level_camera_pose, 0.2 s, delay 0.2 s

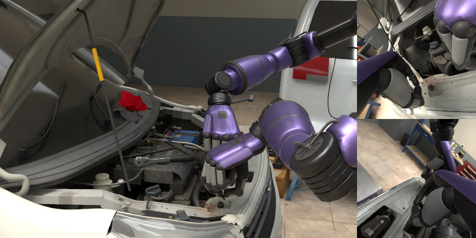R 192 654 1620, 1 100 -6, 2 -6 -100, 0, tips 29 65 196, 32 91 197, 12 77 117, -17 72 104, -37 70 95. L 152 669 1410, -7 100 -1, 100 7 7, 0, tips 29 -65 195, 32 -93 197, 12 -77 116, -17 -72 104, -38 -71 94. Camera 726, 0 27 96, 100 -1 0
R548663655501600494502494400000t500500500i500500500m500500500r500500500l500500500 L538667602493600499600507507000t500500500i500500500m500500500r500500500l500500500

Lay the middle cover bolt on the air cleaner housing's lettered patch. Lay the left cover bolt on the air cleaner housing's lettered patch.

R536650663498600494467493406000t501504498i500497499l501500500 Lt500497499i501502499r499500499l501500499
